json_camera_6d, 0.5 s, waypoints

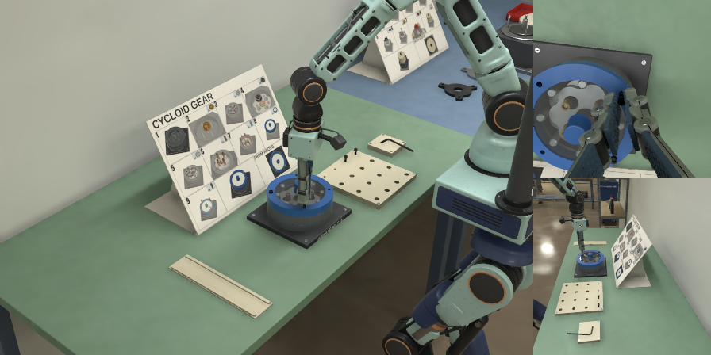R 89 39 1697, 0 84 54, -30 52 -80, 8. Base. Camera 1064, 0 -84 -55
{"arm": {"position": [0.089, 0.039, 1.697], "rotation": [0.953, 0.166, -0.255, -0.304, 0.518, -0.800], "gripper": 0.008}, "base": [0.000, 0.000, 0.000]}

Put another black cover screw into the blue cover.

{"arm": {"position": [0.089, 0.046, 1.700], "rotation": [0.999, -0.020, 0.046, 0.049, 0.542, -0.839], "gripper": 0.000}, "base": [0.000, 0.000, 0.000]}
